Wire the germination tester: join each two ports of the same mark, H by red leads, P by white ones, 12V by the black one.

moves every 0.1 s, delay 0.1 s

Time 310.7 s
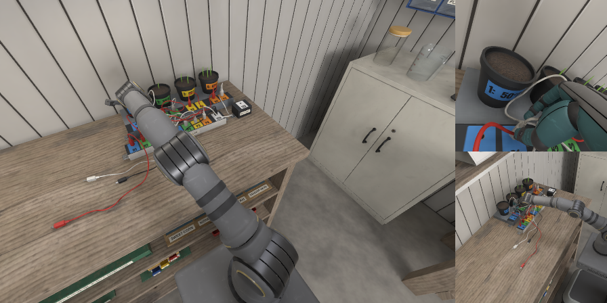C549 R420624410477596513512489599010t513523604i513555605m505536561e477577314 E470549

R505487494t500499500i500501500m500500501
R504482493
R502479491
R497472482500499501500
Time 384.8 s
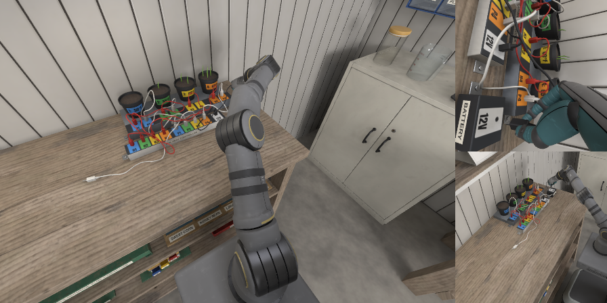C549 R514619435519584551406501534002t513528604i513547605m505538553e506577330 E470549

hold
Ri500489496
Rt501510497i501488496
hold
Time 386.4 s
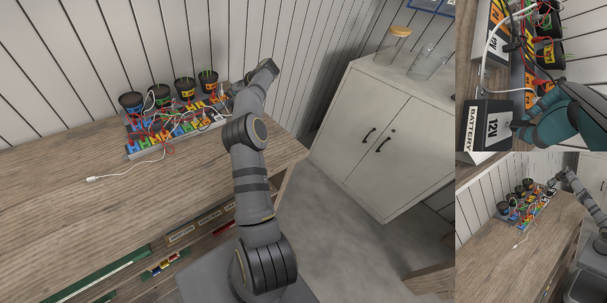C549 R513624435514589544406498534003t511527604i514547606m505538553e509582334 E470549

Rt503515496i502484494
Rt503516495i502482493
Rt504518494i503480491
Rt504520493i503478490
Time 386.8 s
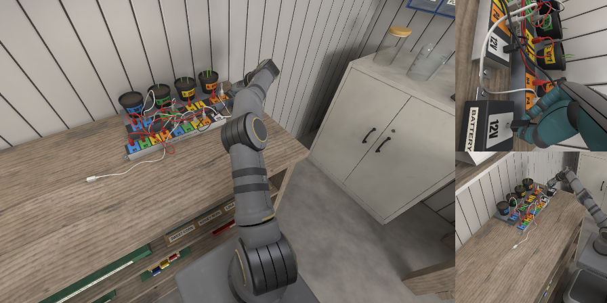C549 R513624435514589544406498534002t510529604i514547606m505538553e509582334 E470549

Rt505521492i504477489
hold
Ri504477489
R501500500
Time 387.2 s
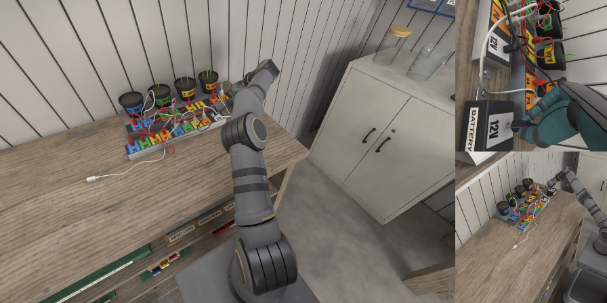C549 R513624435514589544406498534001t510529604i513547606m505538553e509582334 E470549

R501497500
R501494500
R501492501
R500493500t504516495i502483493
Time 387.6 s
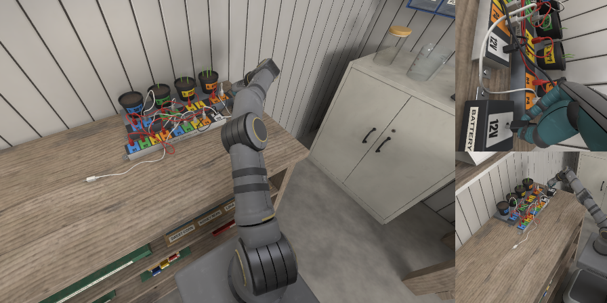C549 R513623435514589544406498534001t510528604i514546606m505538553e509581334 E470549

Rt504511497i501488496
R500498500
hold
Ri502487495
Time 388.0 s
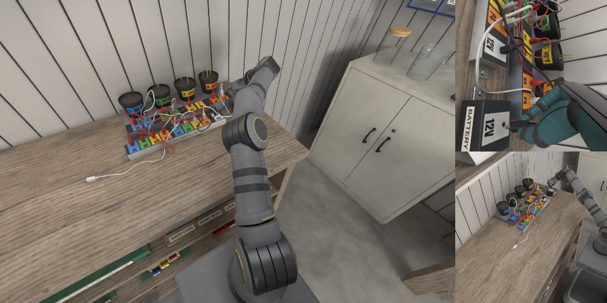C549 R513622435514589544406498534002t510528605i514547606m505538553e509581334 E470549

hold
hold
R501500498502500502500
R502500496504500505500
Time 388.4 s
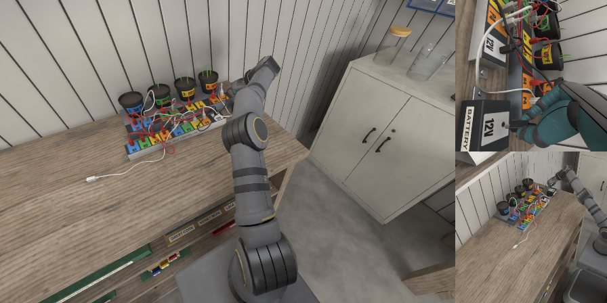C549 R513622435514589544406498534002t511527605i515546606m505538553e509581334 E470549

R502501494505500507500
R502501494505500508500
R500505499504500506500
R498507505
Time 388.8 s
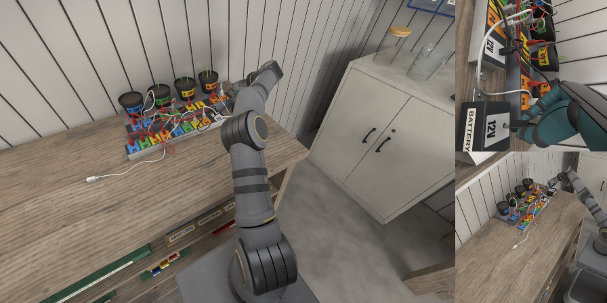C549 R514622434509587548406491534002t511527605i515546606m505538553e509578332 E470549

R498507506
R499506504
R500504501
R500505500t503513496i501486495
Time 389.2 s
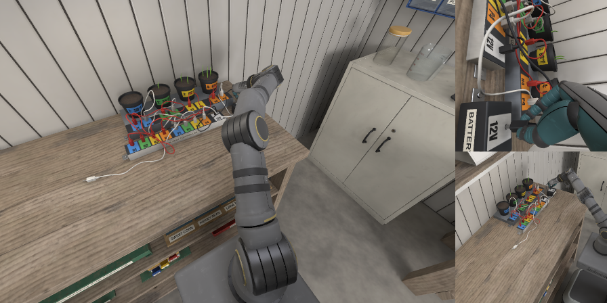C549 R513624435506587550407487534002t511528605i515546606m505538553e509579332 E470549

Rt503515495i501484494
Rt504517495i502482493
R501503500t505519494i503480491
Rt506520493i505478490
